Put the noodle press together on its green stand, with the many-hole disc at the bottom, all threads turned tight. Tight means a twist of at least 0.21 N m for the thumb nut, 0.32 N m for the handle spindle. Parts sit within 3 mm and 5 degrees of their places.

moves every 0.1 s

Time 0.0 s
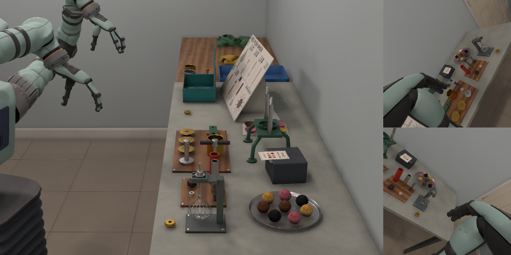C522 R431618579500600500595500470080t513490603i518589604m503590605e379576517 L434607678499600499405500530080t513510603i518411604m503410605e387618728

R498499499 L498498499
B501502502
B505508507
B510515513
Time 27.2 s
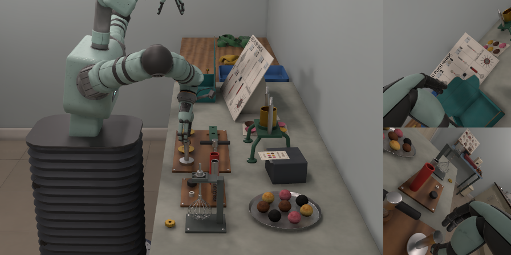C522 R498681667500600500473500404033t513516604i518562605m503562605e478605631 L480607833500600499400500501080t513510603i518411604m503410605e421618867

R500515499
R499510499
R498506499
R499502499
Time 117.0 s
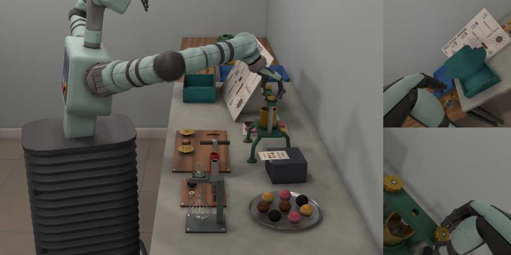C522 R570650680501600500600499498023t512520605i518557606m503555606e486609636 L441607851500600499404499472080t513510603i518411604m503410605e374618866

Rt500501499i500497499m500498499
Rt501505498i500495498m500498498
Rt501509497i500491498m500496498
R499499500501503500500t501511497m500495498
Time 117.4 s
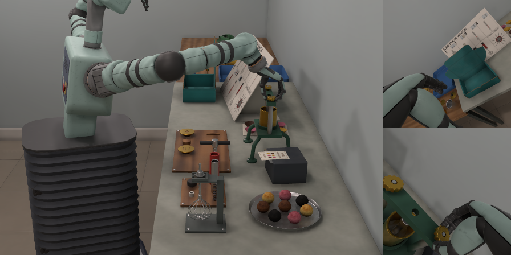C522 R570650680500600500600500498022t513521604i518556605m503555605e486609636 L441607851500600499404499472080t513510603i518411604m503410605e374618866

R498498500500518500500
R498497499500535501500
R499497500500543500500
R499497500500544500500i499491498
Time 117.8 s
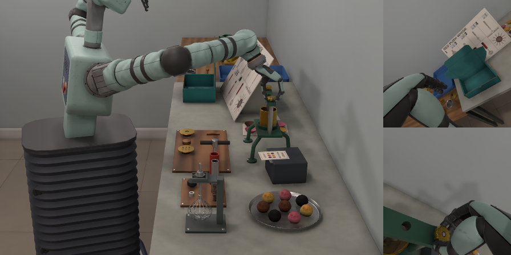C522 R570650680500600500586500449022t512521604i518556606m503555605e490607642 L441607851500600499404499472080t513510603i518411604m503410605e374618866

R499497500499544500500
R499497499499544500500
R499497499499544500500
R498497500500541500500
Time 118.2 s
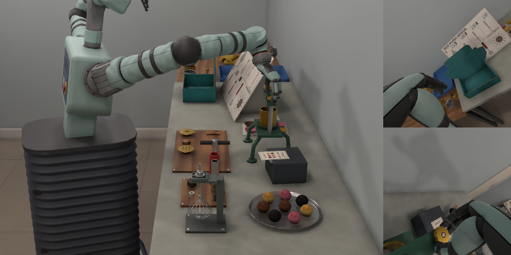C522 R570650680499600500536500407021t509521604i518555606m503555605e498604658 L441607851500600499404500472080t513510603i518411604m503410605e374618866

R498497500500526500500t506511498i499493498
hold
hold
Rt507508499i499495498m500497499
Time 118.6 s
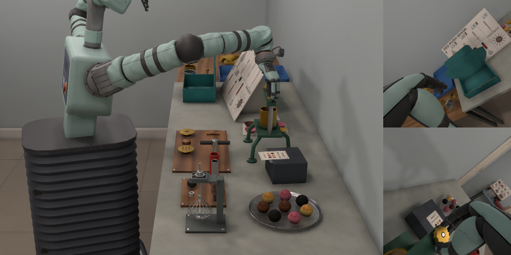C522 R570650680499600500522500402021t509521604i518555606m503555605e500604664 L441607850500600499404500472080t513510603i518411604m503410605e374618866

Rt502503500i500498500m500499500
R499498500t499500500i500501500m500501500
Rt499499500i500501500m500502500
Rt500498500i500501500m500502500
Rt500497500i500502500m500502500
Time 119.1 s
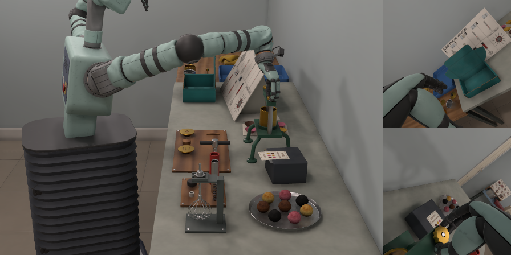C522 R570650680499600500522500402025t508520604i519558606m503557606e500604664 L441607851500600499404499472080t513510603i518411604m503410605e374618866

Rt501495500i500506500m500506500
Rt503497500i499506499
Rt504498500i499503499
hold
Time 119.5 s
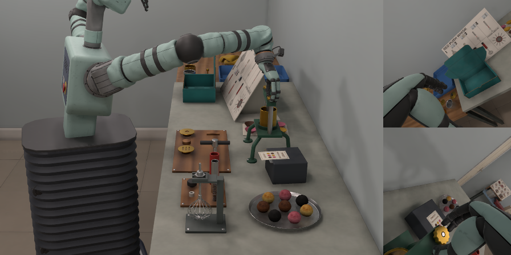C522 R570649680499600500522500402034t510516604i518563605m503563606e500604664 L441607851500600499404500472080t513510603i518411604m503410605e374618866

R499499499500499500500t502500500
R499499499500492500500
R498500500500485500500
R498500500501482499500
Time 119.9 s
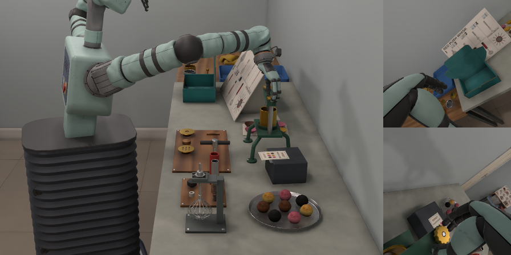C522 R569650681499600500533500406034t512516604i518563605m503563606e499604661 L441607851500600499404499472080t513510603i518411604m503410605e374618866

R498499499501479499500
R498499499500472500500
R498499499500468500500
R498499499501479500500
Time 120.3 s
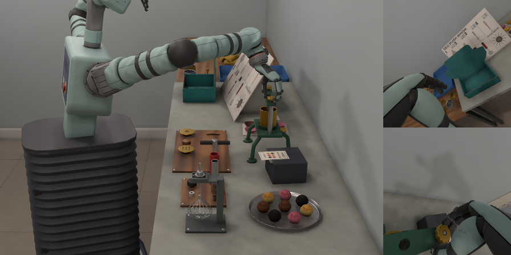C522 R569650681500600500568500426034t512516604i518563605m503563606e494605650 L441607851500600499404499472080t513510603i518411604m503410605e374618866

hold
hold
hold
Rt501505500i500495500m501493499
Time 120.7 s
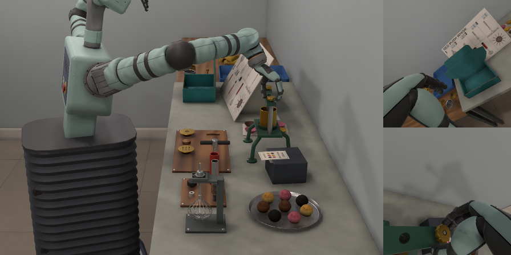C522 R569650681500600500572501431034t512516604i518563605m503563606e494605649 L441607851500600499404499472080t513510603i518411604m503410605e374618866

Rt501511500i500490500m501489499
Rt501504500i500498500m500498499
Rt501511497i499494498m500498498
Rt502521492i499487495m500494497
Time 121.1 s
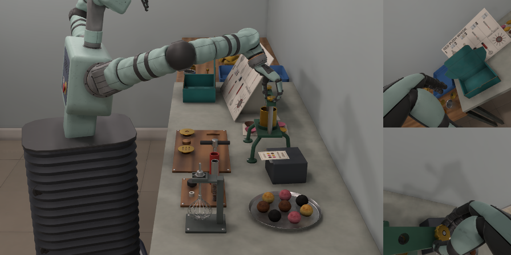C522 R569650680500600501572501431024t513522604i518559605m503559605e494605649 L441607850500600499404500472080t513510603i518411604m503410605e374618866

Rt501519493i499487496
R499498499500508500500t501518494i500486496m500492498
R499497499500522500500m501492498
R500497500500532500500
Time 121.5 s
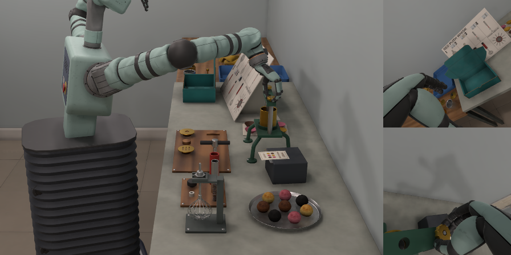C522 R569650681499600501560501420021t512524604i519558605m503557604e496604652 L441607851500600499404500472080t513510603i518411604m503410605e374618866

R500497500500536500500t503520493i498486496
R499497499499536500500t506523491i498485495m500491497
R498497499499536500500t508526489i498483494m500490496
R497497499500527499500t510527489i498483494m500489496
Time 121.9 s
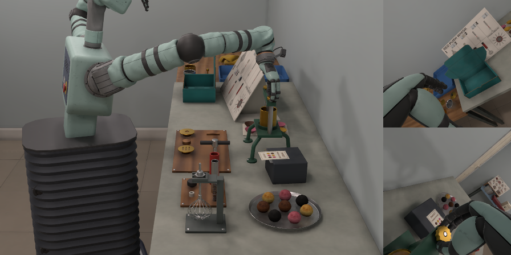C522 R570650681499600501510501401020t507524603i519556604m504558605e501604668 L441607851500600499404499472080t513510603i518411604m503410605e374618866

R497497499500513499500
Rt513527489
hold
Rt514527488
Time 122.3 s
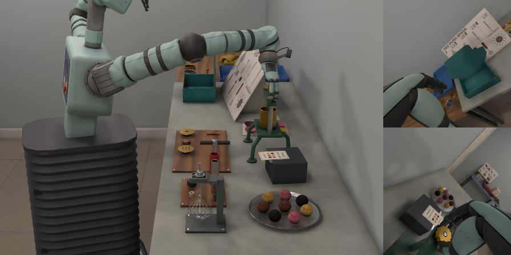C522 R570650681500600501499501400019t506524603i520556604m504558605e502604671 L441607851500600499404500472080t513510603i518411604m503410605e374618866

Rt508515496i498491498m500494498
Rt499500500i500499500m500501500
Rt499499500i500500499
Rt499499499i500501499m500502500
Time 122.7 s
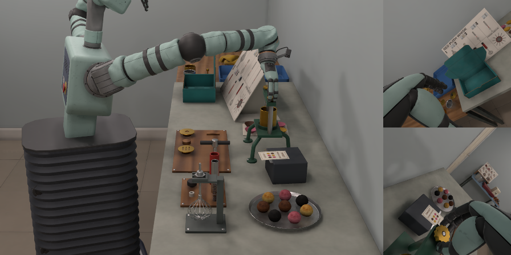C522 R570650681500600500499500400023t506523604i520558605m503559605e502604671 L441607851500600499404500472080t513510603i518411604m503410605e374618866

Rt500498500i500501500m500502500
Rt500498500i500502500m500503500
Rt503494500i499505500m500504500
Rt505495501i498505500m500502500
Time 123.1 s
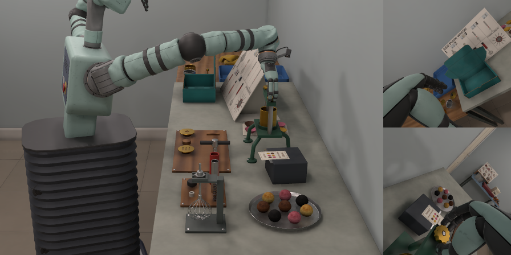C522 R570650681500600500499500400028t506520603i520561605m503562605e502604671 L441607851500600499404500472080t513510603i518411604m503410605e374618866

Rt505496501i498503501
Rt504498501i499500501
R499499499500490500500
R498500499500471500500
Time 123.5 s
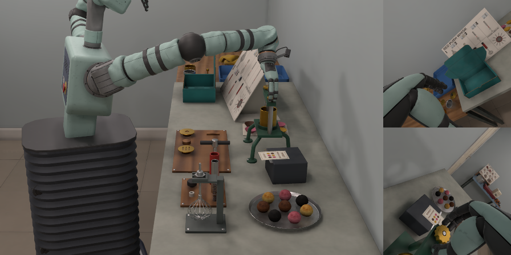C522 R570650681500600500505500400034t512516604i518563606m503563605e502604669 L441607851500600499404499472080t513510603i518411604m503410605e374618866

R498500498500459500500
R497499498501455500500
R498498499501465500500
R499498499500484500500
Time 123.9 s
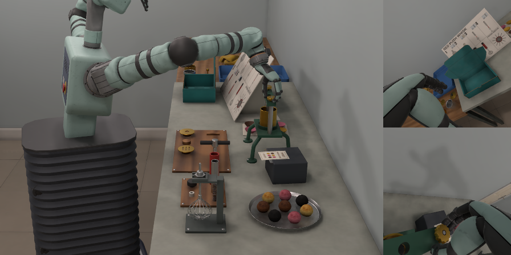C522 R569650681500600500561500421034t512516604i518563606m503563605e495603653 L440607850500600499404500472080t513510603i518411604m503410605e374618866

hold
R499499500501500500500
hold
hold
